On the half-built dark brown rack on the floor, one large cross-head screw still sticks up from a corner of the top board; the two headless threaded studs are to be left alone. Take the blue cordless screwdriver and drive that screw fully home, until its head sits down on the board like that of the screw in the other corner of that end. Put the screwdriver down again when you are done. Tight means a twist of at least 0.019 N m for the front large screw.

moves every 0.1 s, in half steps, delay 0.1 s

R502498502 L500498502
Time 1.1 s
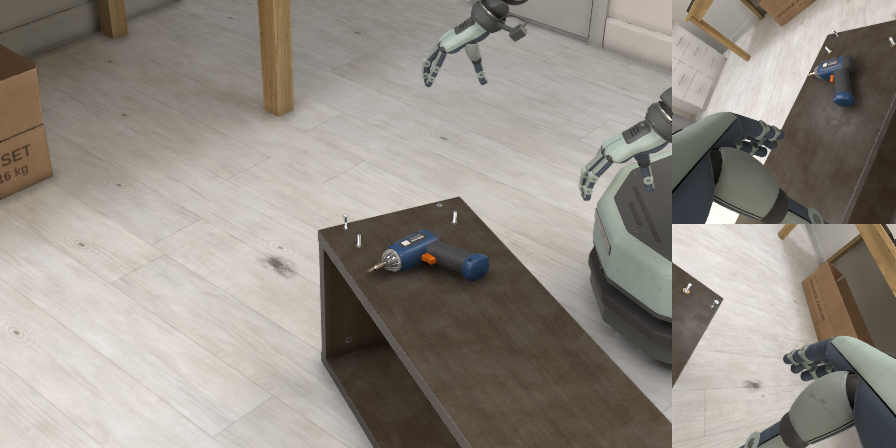C534 R553729709500600500400500498081t513490603i518589604m503590605r489590602e621643750 L607726611500600501600500501080t513510603i518411604m503411605r489410602e644626646

L491506507500496500500t500497501i500503501m500504500r500504500
L476516516500490500500t500496501i500505501m500505500r500505500
L454530528500480500500t500495501m500505500r500505500
L433540539498474500500t500497501m500501500r500503500
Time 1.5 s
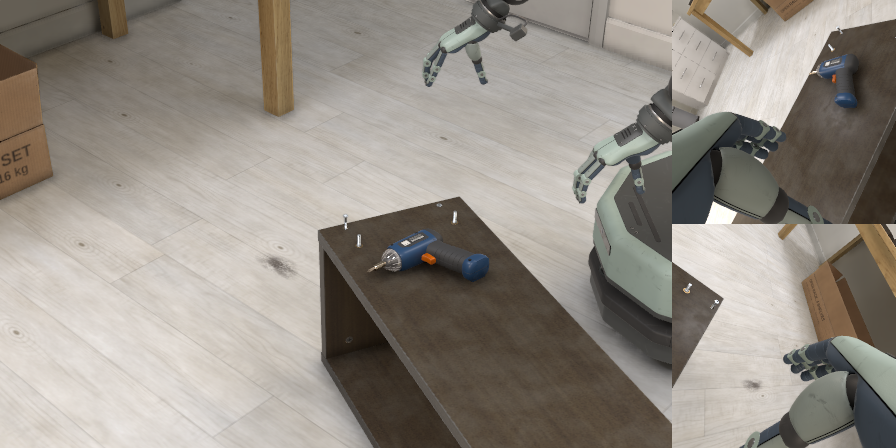C534 R553729709500600500400500498081t513490603i518589604m503590605r489590602e621643750 L603728613500600501600499507080t513507604i518415605m503414605r490414602e641627648

L424548546498470500500t500492502i500505501m500503500
L423552549500468502500t500499500i500501500m500501500e442554584
L422552547500468502500t500495501i500502501m500502500e462546567
L422550547500468502500t500492501i500504501m500502500e475536548
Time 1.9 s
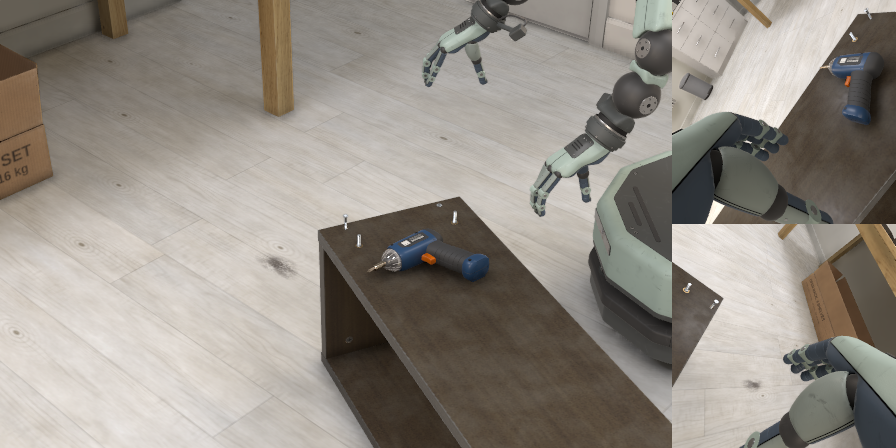C534 R553729709500600500400500498081t513490603i518589604m503590605r489590602e621643750 L585741624501600500595499531072t513502605i518418606m503417605r490416602e627639667

R500498500 L422550547500468502500t500502499i500499499m500501500e477534532
L422550547498466502500i500498499m500499500e472534515
L422550547498466502500m500499500e466538501
L424550546500468502500e462544490
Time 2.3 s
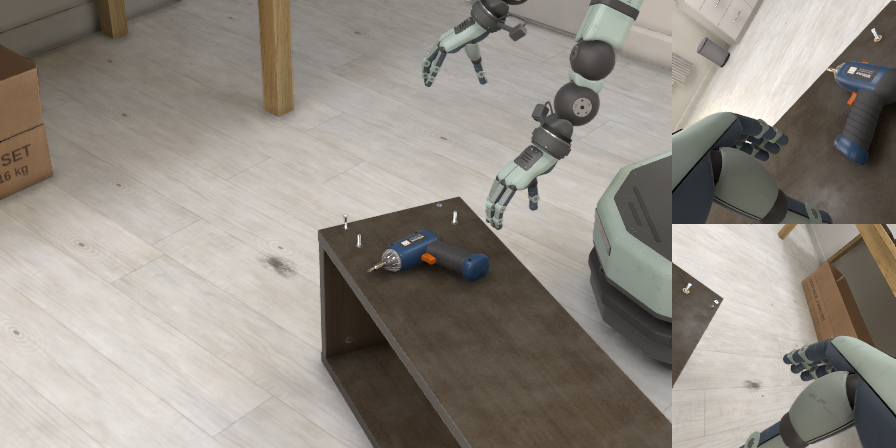C534 R553729709500600500400500498081t513490603i518589604m503590605r489590602e621643750 L570751633501600500586499551072t513502605i518418605m503417605r490416602e623644671

L430546542500470502500e461550482
L441538534498474500500e464548479
L455528525498480500500e471542480
L469520519500486502500e478534489
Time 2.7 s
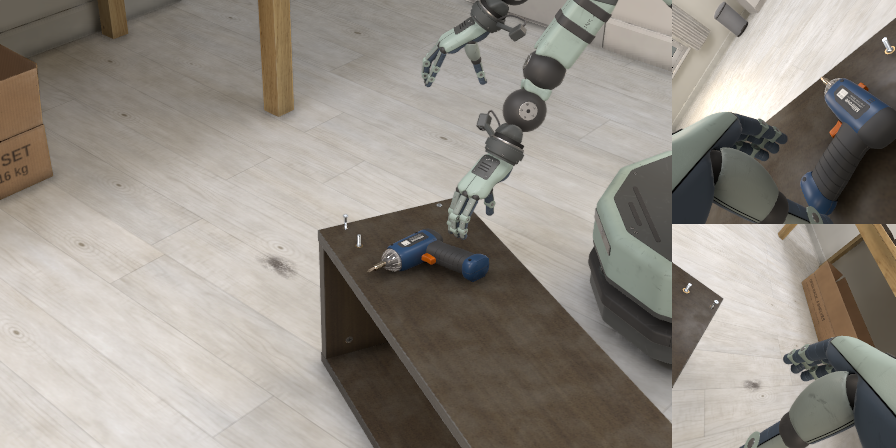C534 R553729709500600500400500498081t513490603i518589604m503590605r489590602e621643750 L555761641501600500574499567074t513504604i518417605m503417605r490416602e615654668

L482512511500492502500
L492504503
hold
L502498500500500500500
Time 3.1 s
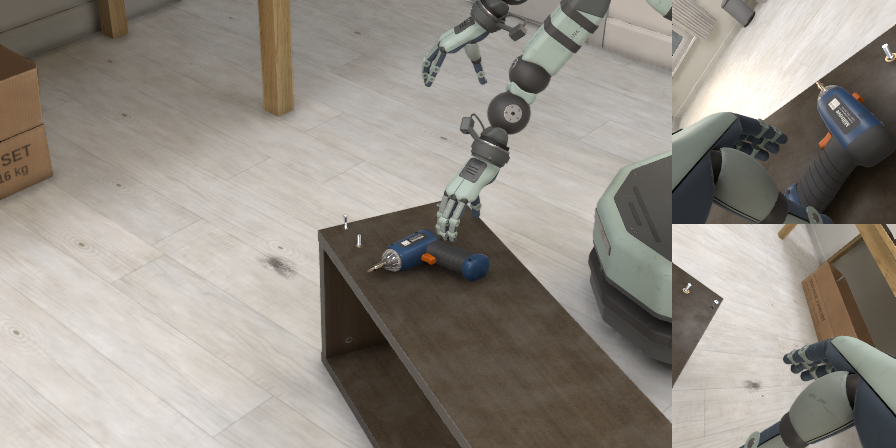C534 R553729709500600500400500498081t513490603i518589604m503590605r489590602e621643750 L552763643500600500570500571074t513504604i518417605m503417605r490416602e612659667

hold
L494504501
L484512503
L470524505
L458534505
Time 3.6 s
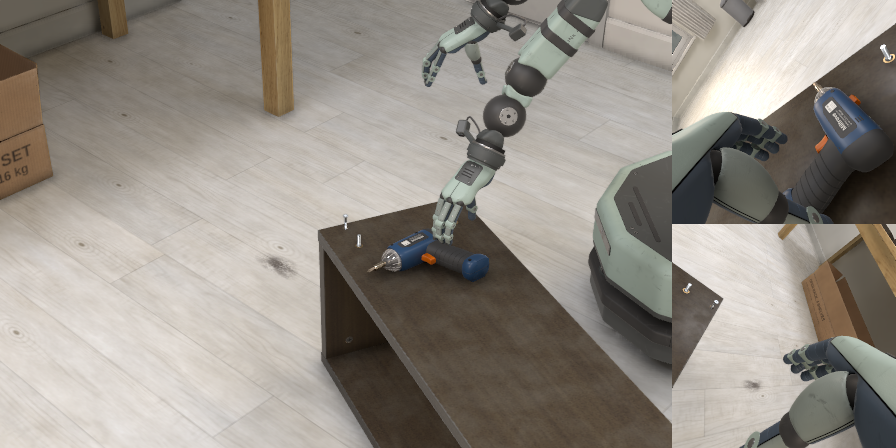C534 R553729709500600500400500498081t513490603i518589604m503590605r489590602e621643750 L548766644500600500570500571074t513504604i518417605m503417605r490416602e610663667

L464546504500502500500
L480556503
L492554501
L498544500
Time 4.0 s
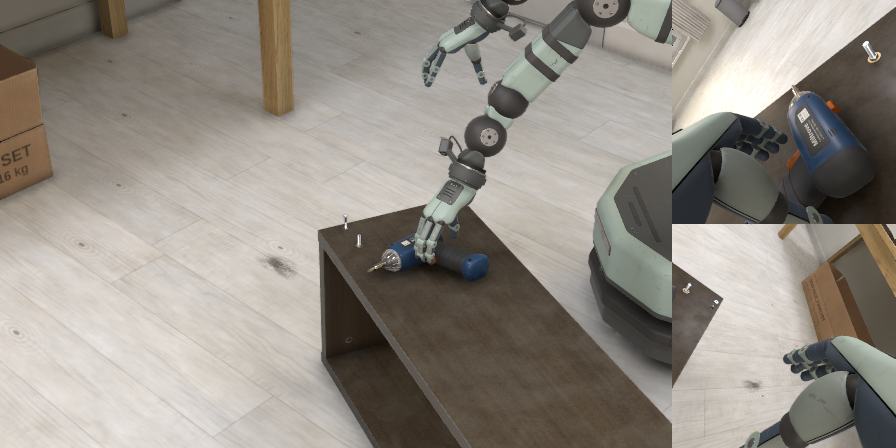C534 R553729709500600500400500498081t513490603i518589604m503590605r489590602e621643750 L543776644501600500571499571074t513504604i518417605m503417605r490416602e606672667

L500528500
L502516500
L500508500
L500506500
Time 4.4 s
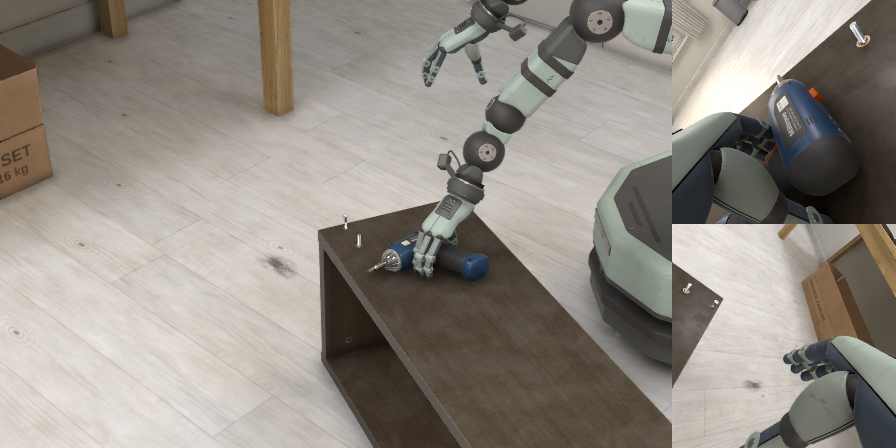C534 R553729709500600500400500498081t513490603i518589604m503590605r489590602e621643750 L543782644501600500571499571074t513504604i518417605m503417605r490416602e605679666

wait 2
Lt500497500i500502500m500503500r500502500
Lt500494500i500505500m500505500r500505500
Lm500506500
Lt500495500i500505500r500505500
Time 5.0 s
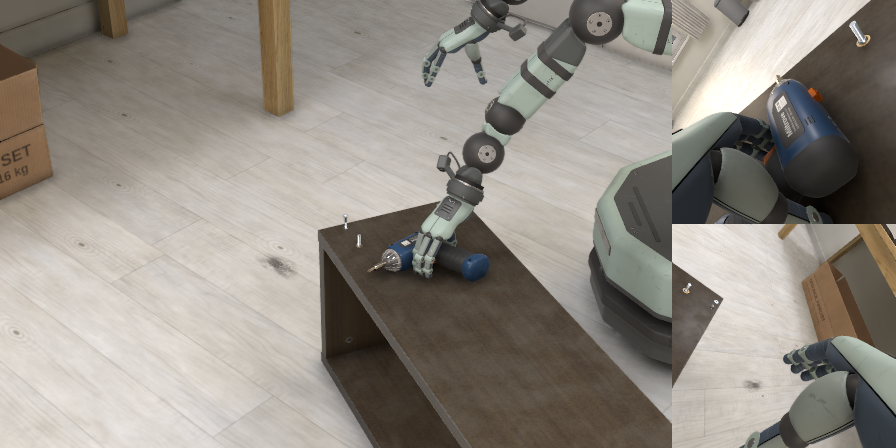C534 R553729709500600500400500498081t513490603i518589604m503590605r489590602e621643750 L542782644500600500571500571070t513502604i518419605m503419605r490418602e605680666

L504500501t500494500i500505500m500506500r500505500
Lt500494500i500505500m500506500r500505500
Lt500494500i500505500r500505500
L502498500t500494500i500505500m500505500r500505500
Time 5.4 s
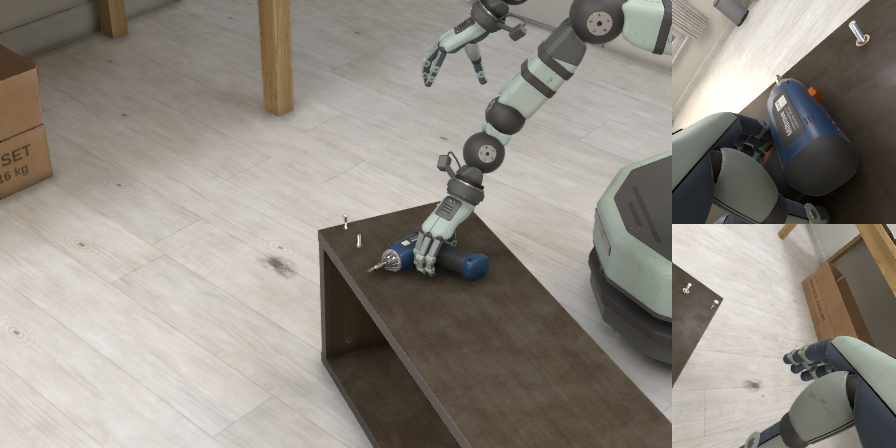C534 R553729709500600500400500498081t513490603i518589604m503590605r489590602e621643750 L542782644500600500571500571059t513497604i518426605m503425605r490424602e605679666

Lt500494500i500505500m500505500r500505500
Lt500495500i500505500m500505500r500505500
L500500502t500495500i500505500m500505500r500505500
Lt500495500i500505500m500504500r500505500
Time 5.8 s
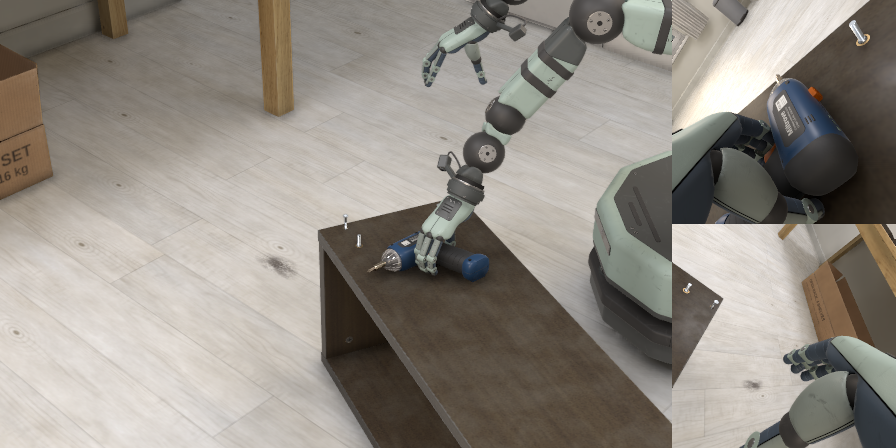C534 R553729709500600500400500498081t513490603i518589604m503590605r489590602e621643750 L543782644500600500571500571048t513491604i518431605m503431605r490430602e605679666

Lt500500501i501500500m500504500r500505500
L502500500t500501500i500499500m500504500r500505500
Lm500504500r500505500
Lt500496500i500503500m500499500r500502500
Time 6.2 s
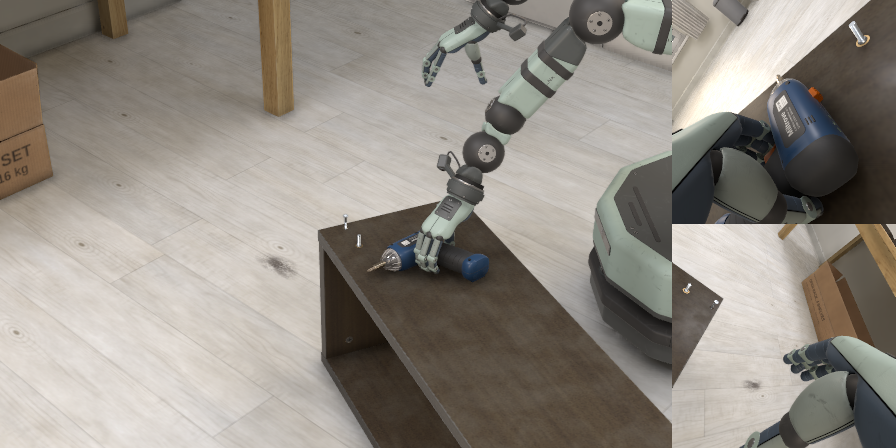C534 R553729709500600500400500498081t513490603i518589604m503590605r489590602e621643750 L542782644500600500571500571044t513491605i518431605m503436605r490437602e605679666

L502498502t500491499i500506499m500499500
Lt501486499i500508500m500501500
L500500500t500488499
Lt501488498i500508499m500505499r500502500
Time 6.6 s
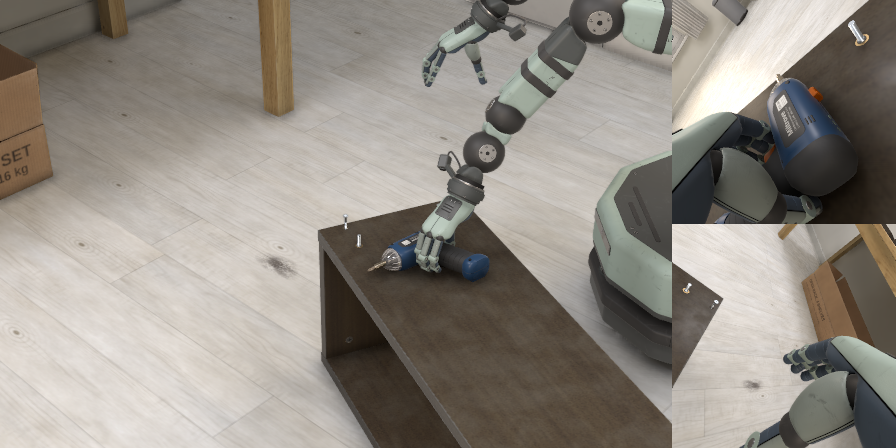C534 R553729709500600500400500498081t513490603i518589604m503590605r489590602e621643750 L543782644501600500571499571041t513488604i518433605m503435605r490438602e605679666

Lm500505499
hold
hold
L502476500
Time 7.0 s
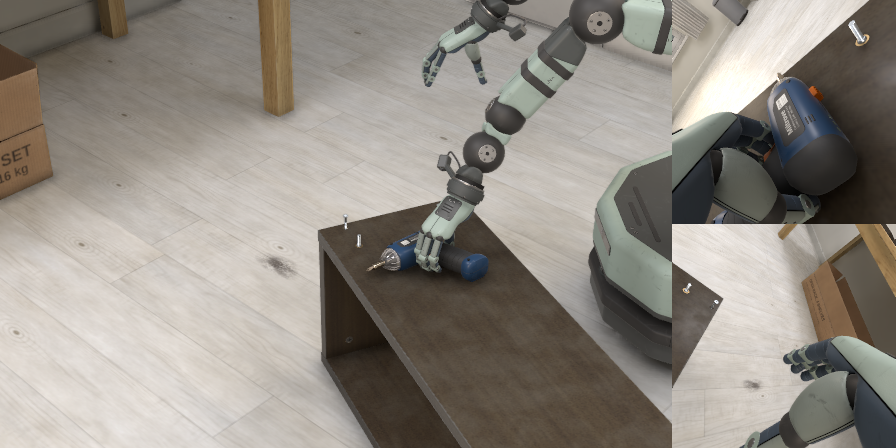C534 R553729709500600500400500498081t513490603i518589604m503590605r489590602e621643750 L543782644500600500571500571038t512487604i518434605m503438605r490440602e605679666

L500454502500498500500t501490499i499506500m500501500
L493438507507494503500
L488438516514488502500t501492500
L483450521521480503500t501493500
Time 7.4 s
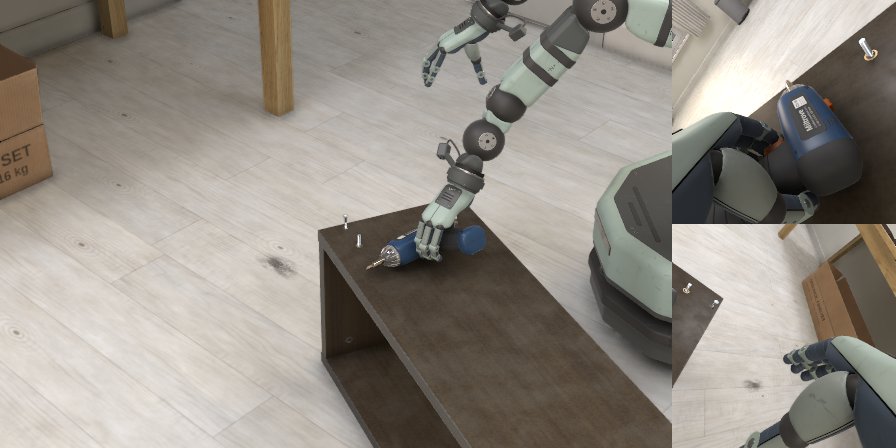C534 R553729709500600500400500498081t513490603i518589604m503590605r489590602e621643750 L542773645500600504569497573037t512486604i518433605m503439605r490440602e607670665

L480464527525476504500t501494500
L478470530527476504500i500507499
L480470529529476504500
L480470529529474504500
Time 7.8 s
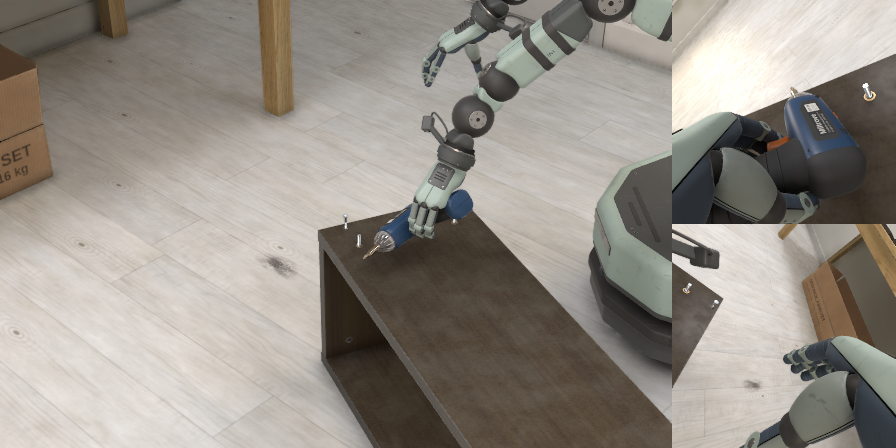C534 R553729709500600500400500498081t513490603i518589604m503590605r489590602e621643750 L538767651497598519557486581038t512486604i517433605m503439605r490440602e607668662

L480470529527474504500
L480472529527476504500
L480472529529476504500
L480472529529476504500
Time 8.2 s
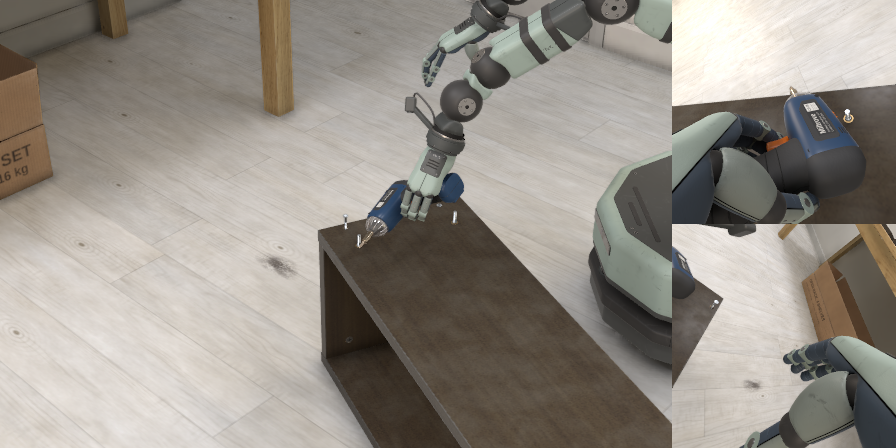C534 R553729709500600500400500498081t513490603i518589604m503590605r489590602e621643750 L533761658489592538542469586037t512486604i518433605m503439605r490440602e607667657

L480472529527476504500
L480472529527476504500
L481472531527476502500
L483472531527476502500
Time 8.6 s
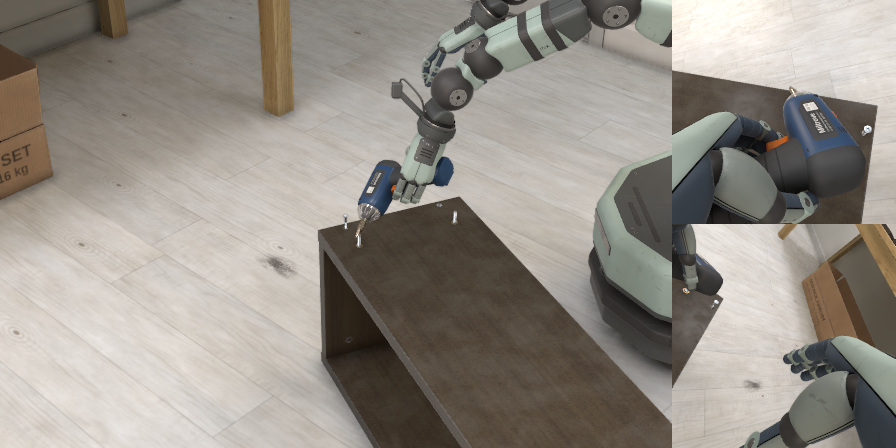C534 R553729709500600500400500498081t513490603i518589604m503590605r489590602e621643750 L528755665479582554527452584037t512486604i518433605m503439605r490440602e607667653

L483474531529474504500
L483474531529474504500
L483474531527476504500
L482474527527476504500
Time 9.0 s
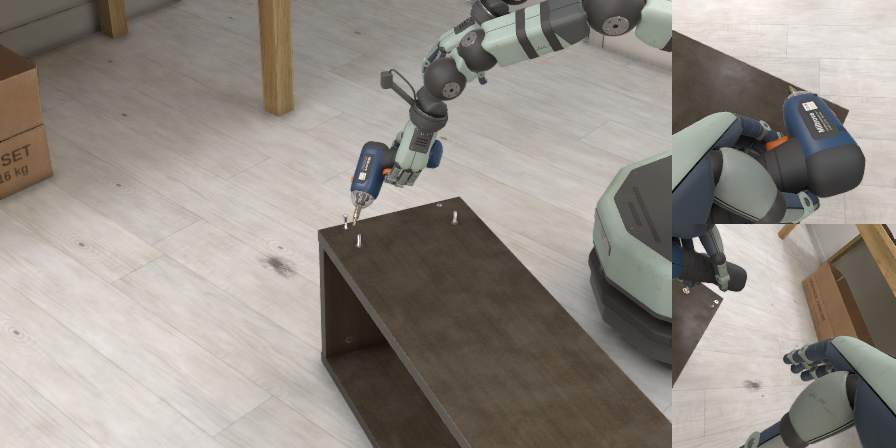C534 R553729709500600500400500498081t513490603i518589604m503590605r489590602e621643750 L523749673465567565510433574037t512485604i518432605m503439605r490440602e607669650

L481476523527476504500
L484482517527476504500
L487488508527476504500
L488492502527476504500
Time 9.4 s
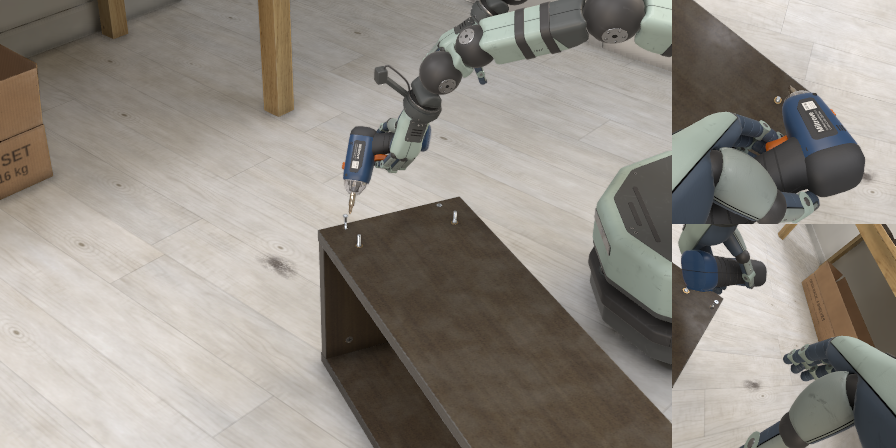C534 R553729709500600500400500498081t513490603i518589604m503590605r489590602e621643750 L519745678452554570501421562037t512485604i518432605m503439605r490440602e606670647

L488492500527474504500
L488492502529474502500
L488490504529476502500
L486490502527476504500
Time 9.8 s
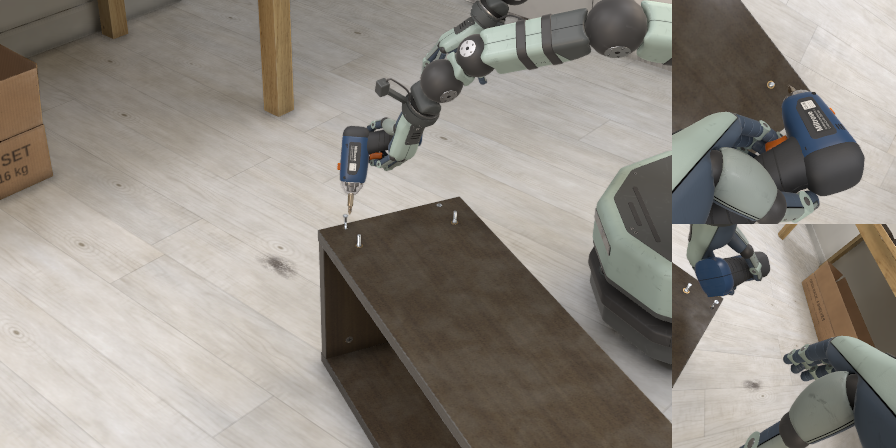C534 R553729709500600500400500498081t513490603i518589604m503590605r489590602e621643750 L515743678438538569492410543037t512485604i517432605m503439605r490440602e606674641

L488492502527476504500
L486490504527476504500
L488492504527476504500
L488492504527476504500
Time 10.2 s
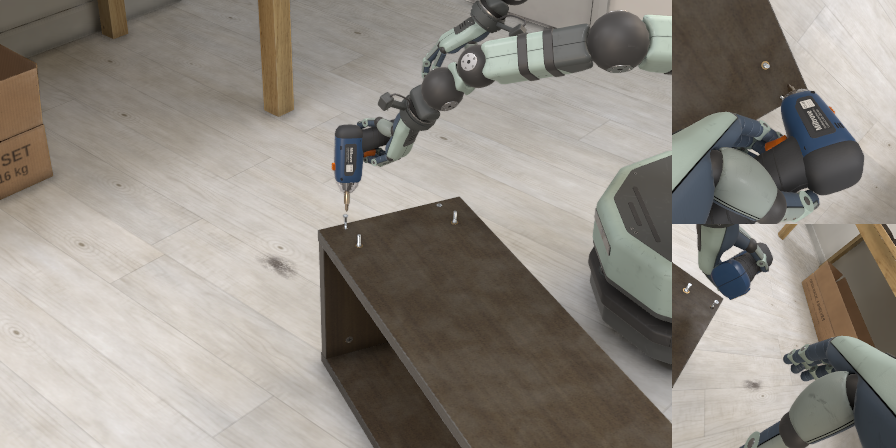C534 R553729709500600500400500498081t513490603i518589604m503590605r489590602e621643750 L511741678426523563488403522036t513485604i518432605m503439605r490440602e607677636

L488492504527476502500
L486490504527474502500
L486492504527476504500
L490498504521482503500
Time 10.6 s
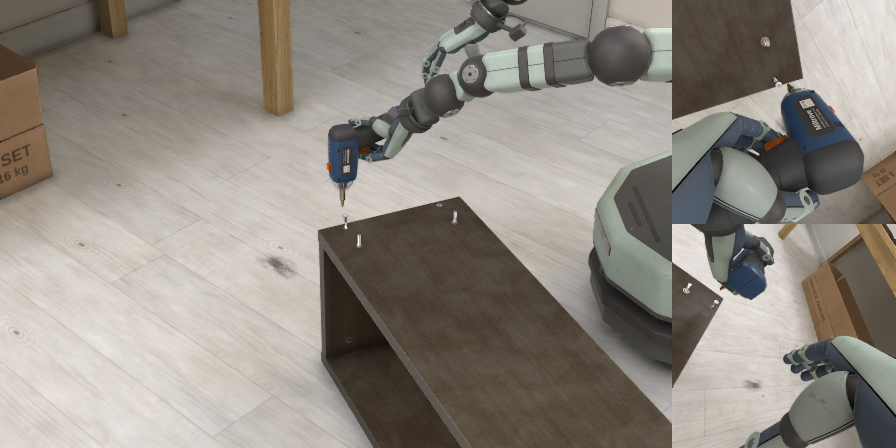C534 R553729709500600500400500498081t513490603i518589604m503590605r489590602e621643750 L508740679414510551488401499036t513485604i518432605m503439605r490440602e607682633

L494508503514486502500
L496512503509492503500
L498518502504496501500
L500510502
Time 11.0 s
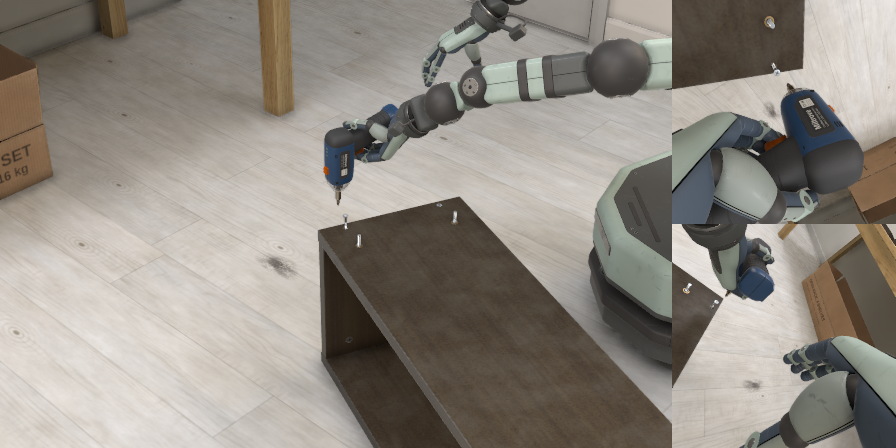C534 R553729709500600500400500498081t513490603i518589604m503590605r489590602e621643750 L506741679409503542490402485036t513484604i518432605m503439605r490440602e606686632

Lt499496499
hold
hold
hold
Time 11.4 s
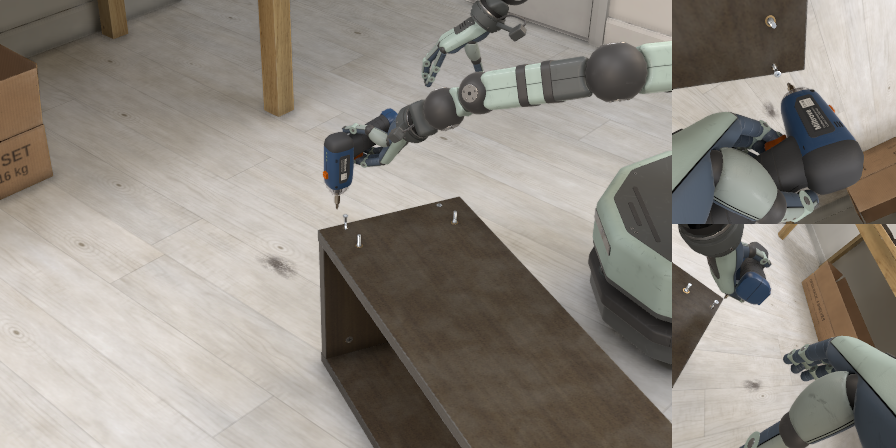C534 R553729709500600500400500498081t513490603i518589604m503590605r489590602e621643750 L505743679409502541490402484036t512484604i518432605m503439605r490440602e606688633

hold
L502494502
hold
hold
L502496500
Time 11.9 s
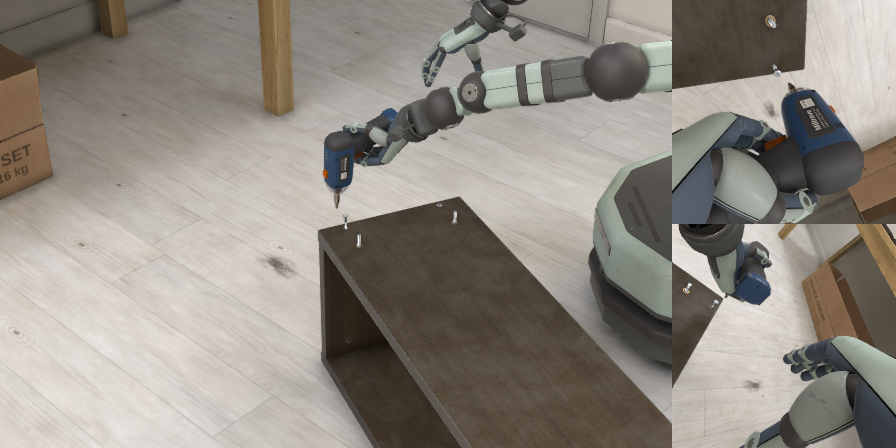C534 R553729709500600500400500498081t513490603i518589604m503590605r489590602e621643750 L505743679409502541490402484036t512484604i518432605m503439605r490440602e606687633

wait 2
L514502500
L524508496
L522508497
L514506498
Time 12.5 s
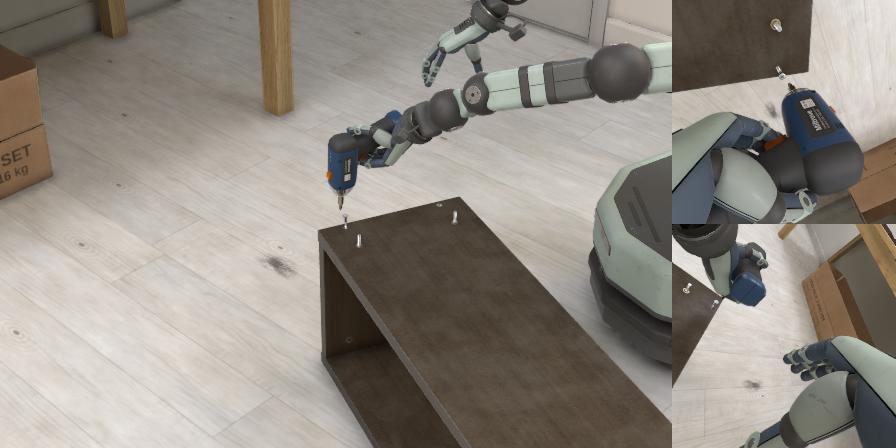C534 R553729709500600500400500498081t513490603i518589604m503590605r489590602e621643750 L508744678409502541490402484036t512484604i518432605m503439605r490440602e607687630

L508504501t501496500i500508500
hold
hold
hold
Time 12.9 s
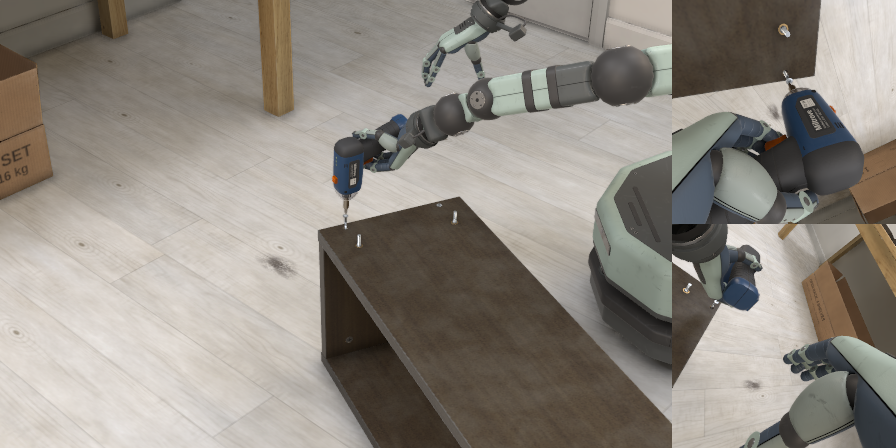C534 R553729709500600500400500498081t513490603i518589604m503590605r489590602e621643750 L510745678409502541490402484036t512484604i518432605m503439605r490440602e608687629

hold
L502498498
L502500498
L500502498
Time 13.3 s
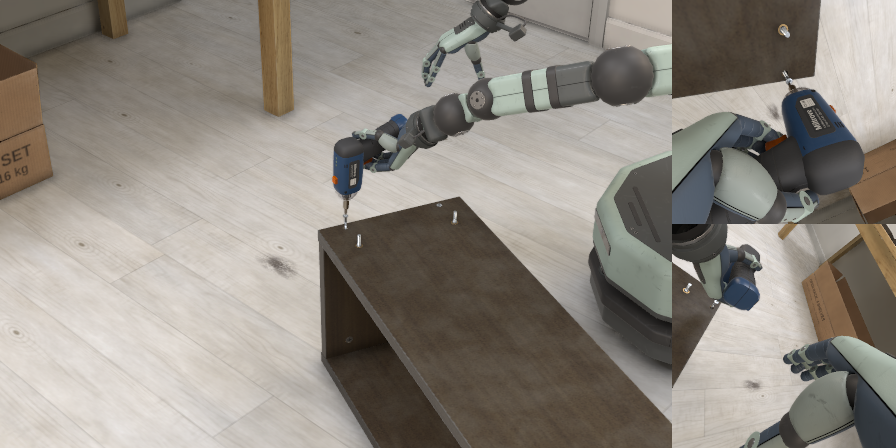C534 R553729709500600500400500498081t513490603i518589604m503590605r489590602e621643750 L510745678409502541490402484036t513485604i518432605m503439605r490440602e608687628

L500502500
L502506502
L502508502
L502510502
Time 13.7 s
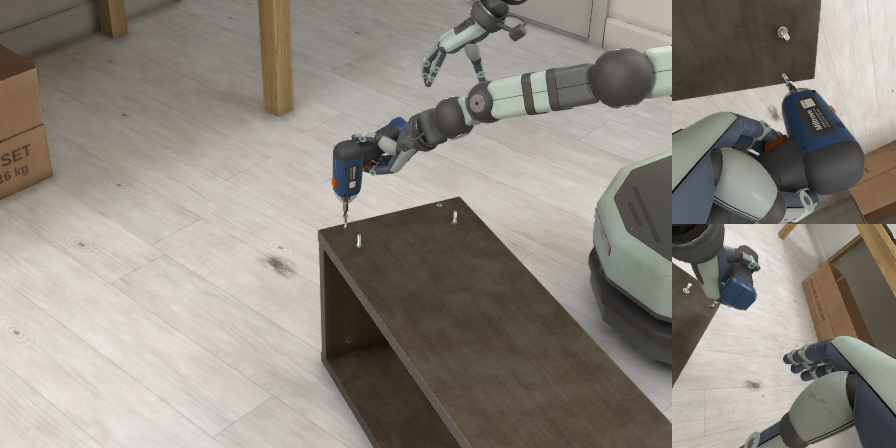C534 R553729709500600500400500498081t513490603i518589604m503590605r489590602e621643750 L509747678409502541491402484036t513485604i518432606m503439605r490440602e608688629

L502512500
L502510500
Lt502491499i500505499
hold
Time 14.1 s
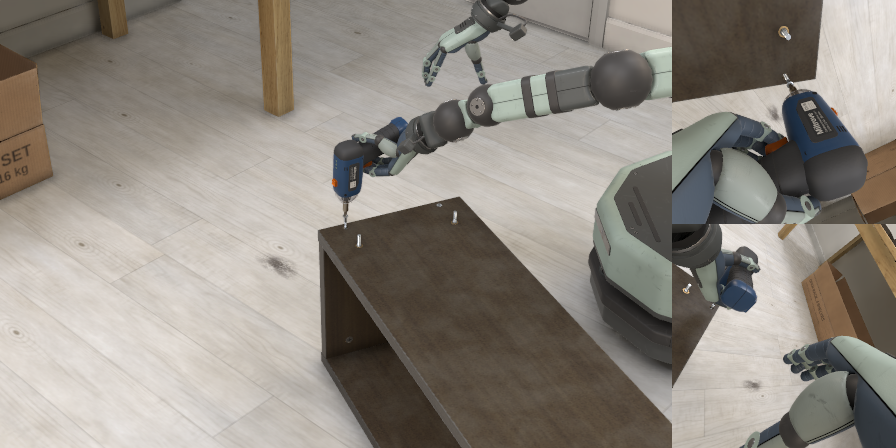C534 R553728709500600500400500498081t513490603i518589604m503590605r489590602e621643750 L509748678409502541491402484039t511489604i518435605m503439605r490440602e607689629

hold
L500510498499500496500t503481497i500508499m500502499
L496516501497500494500t504469492i499514497m500506498
L496520501497500492500t505463488i499518496m500507498
L496524501494498491500
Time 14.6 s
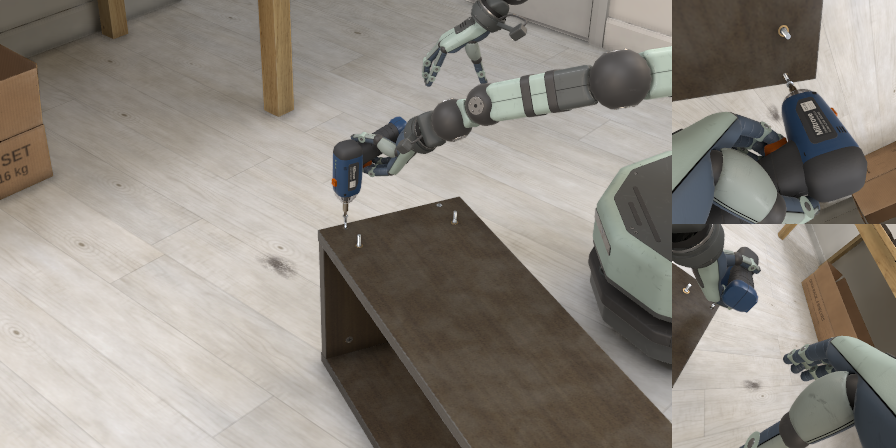C534 R553728709500600500400500498081t513490603i518589604m503590605r489590602e621643750 L509748678409503541490402485035t511487604i517438605m503441604r490440602e607689630

L496526499494498489500t508464488i500515496m500504499r500502500
L494524499494500487500t505470490i501514496
L493524495494500487500
L493526497494500487500
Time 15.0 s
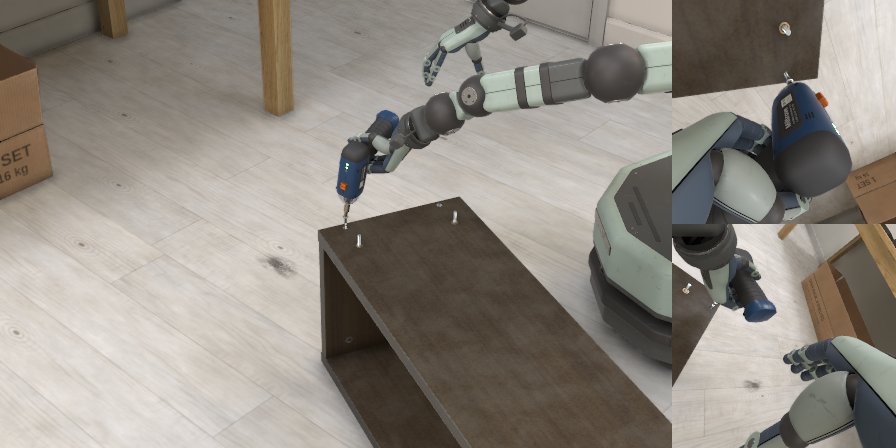C534 R553728709500600500400500498081t513490603i518589604m503590605r489590602e621643750 L507749680409509541484402487022t511479602i517443603m503446602r490442602e605689636

L495526497494500489500i500512497
L499524494494498491500
L500522490
L501522492497500496500t504476492
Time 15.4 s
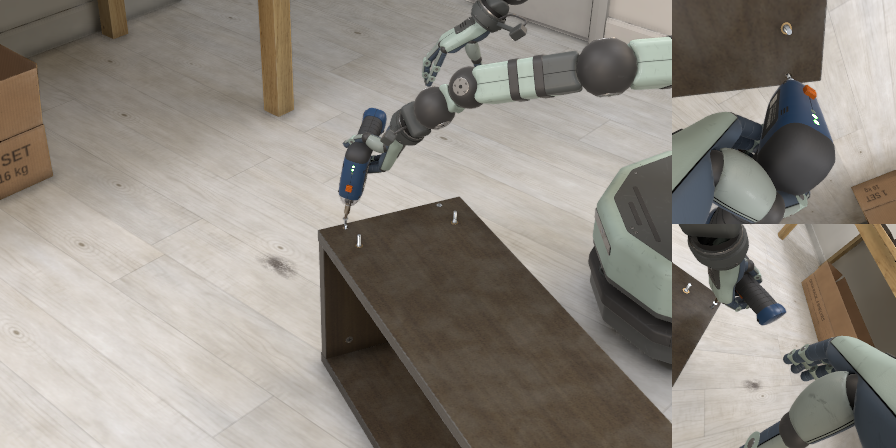C534 R553728709500600500400500498081t513490603i518589604m503590605r489590602e621643750 L505750681410516541478403489018t511476601i517444603m503447602r490442602e604690641

L501522492
L501524494495500497500
L501522492495500497500
L501522492495502497500
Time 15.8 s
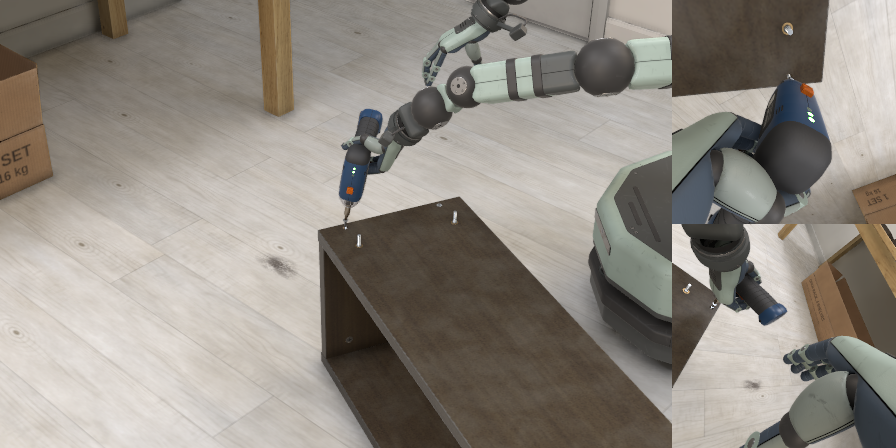C534 R553728709500600500400500498081t513490603i518589604m503590605r489590602e621643750 L504751681410518540476403489018t512476601i516444603m503447602r490442602e604691643

L500522490495502497500
L501522492
L499522492495502497500
hold
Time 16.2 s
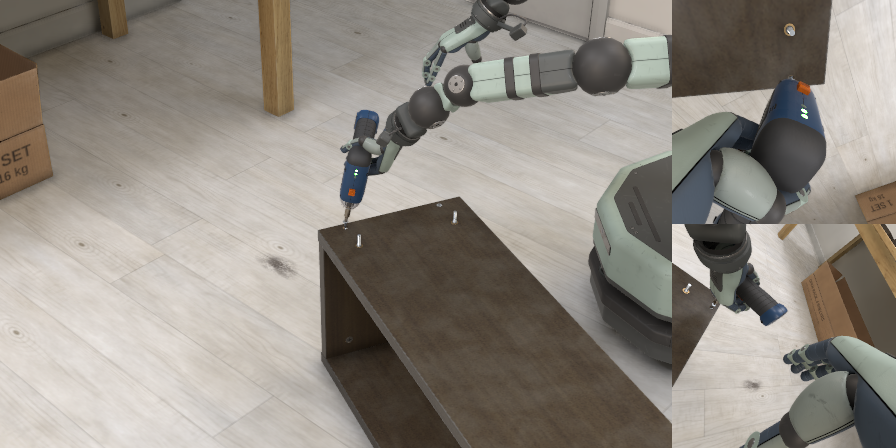C534 R553728709500600500400500498081t513490603i518589604m503590605r489590602e621643750 L504752681410520540474404490016t513475601i516444603m504447602r490442602e603692646

L500520490
L501522492494502499500
L501522492
L500522490496502499500
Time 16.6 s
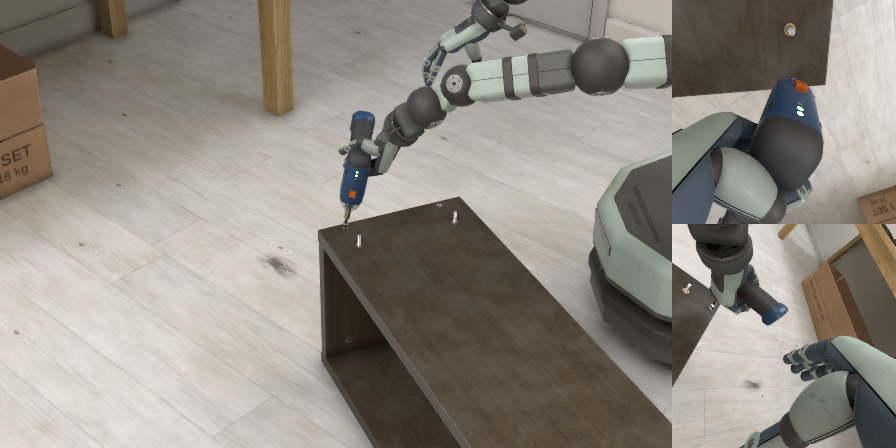C534 R553728709500600500400500498081t513490603i518589604m503590605r489590602e621643750 L503753682411522540472404491016t515474601i516444603m504447603r490442602e603693648

L502522488
L504522489
L504522489
L502522489
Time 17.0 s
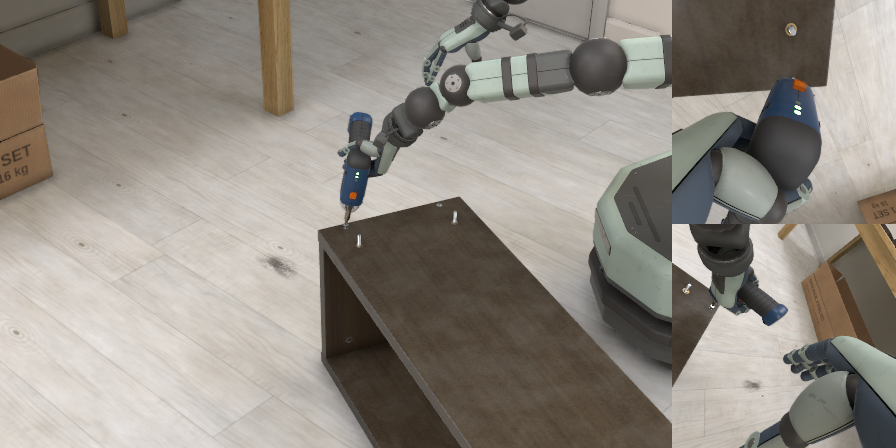C534 R553728709500600500400500498081t513490603i518589604m503590605r489590602e621643750 L503754682411523539472405490016t515475601i516444603m504447603r490442602e603694650

L502522489
L504522489
L504522487
L504522487
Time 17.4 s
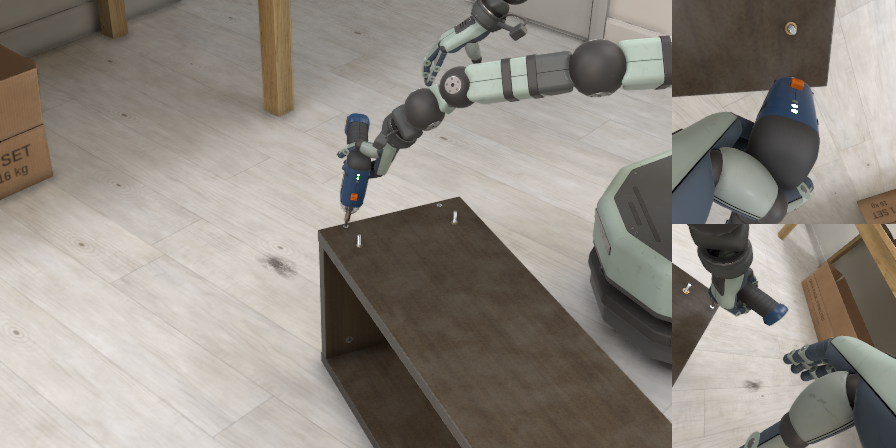C534 R553728709500600500400500498081t513490603i518589604m503590605r489590602e621643750 L503754682411522539472405490017t516475601i515444603m504446603r490442602e603695650

L506522487
L506522487
hold
Lt497477492
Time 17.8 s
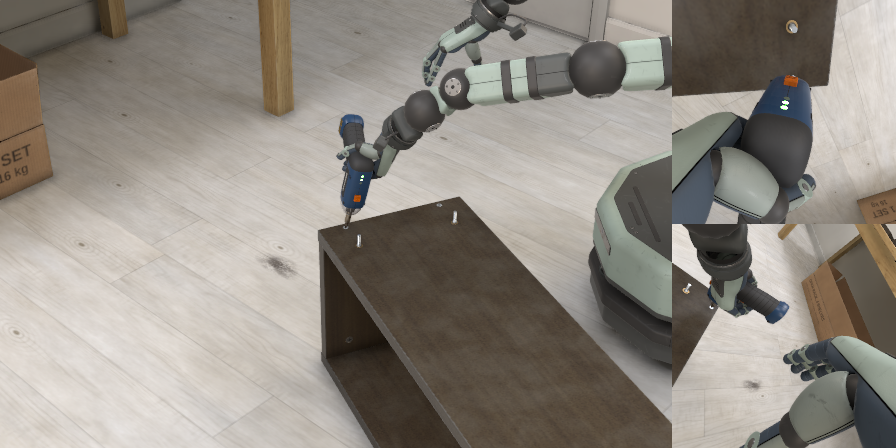C534 R553728709500600500400500498081t513490603i518589604m503590605r489590602e621643750 L503755683411522539472405489017t519475601i515444603m503447603r490442602e603696650

L505522483
hold
L505524483
R500502500
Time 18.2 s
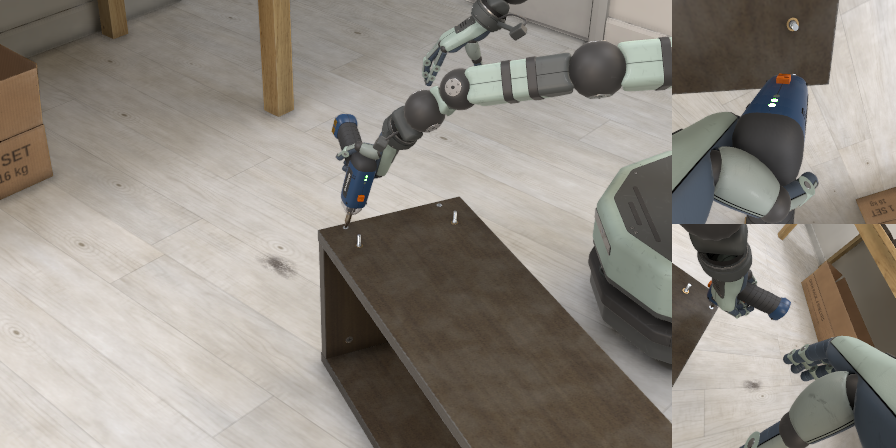C534 R553728709500600500400500498081t513490603i518589604m503590605r489590602e621643750 L503755683410522539472405489018t522475601i514443603m503447602r490442602e603696650

hold
hold
hold
hold
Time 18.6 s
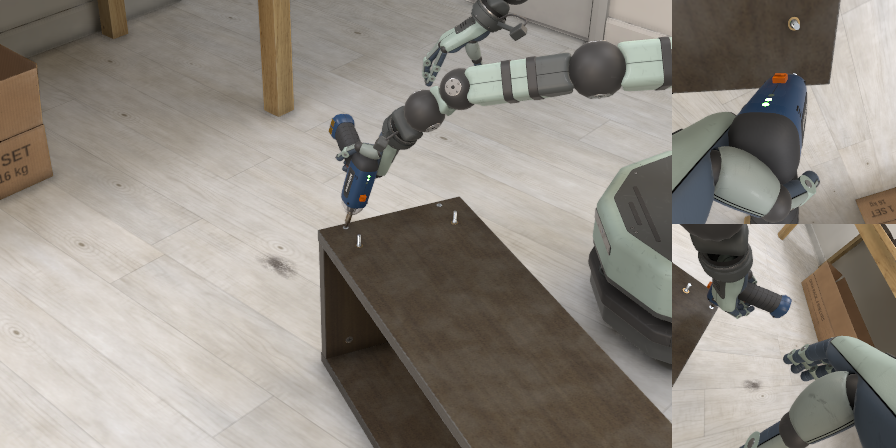C534 R553728709500600500400500498081t513490603i518589604m503590605r489590602e621643750 L503755683410522538472405488018t523475601i514443603m503447602r490442602e603696651

L505496481t493480494i503511498
L505470479t492487498i503507499m500498501
L501452484t493494500i503505500m500497501
L501446494t495500501i502504500m500497501
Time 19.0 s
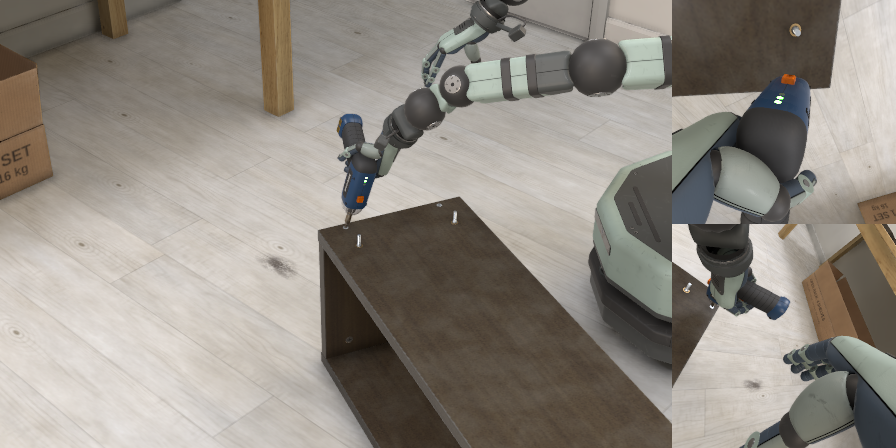C534 R553729709500600500400500498081t513490603i518589604m503590605r489590602e621643750 L503752680411524538471405490013t517469601i517441604m503445603r490442602e603691647

R504496501 L505460503t500508503i500502500m500496501
R502498502 L503472504496504503500t502505502i499504500m500499501
L502484502t498500501i500506500m500503501r500504500
R502500502 L502488500t497498500i500505500r500506500
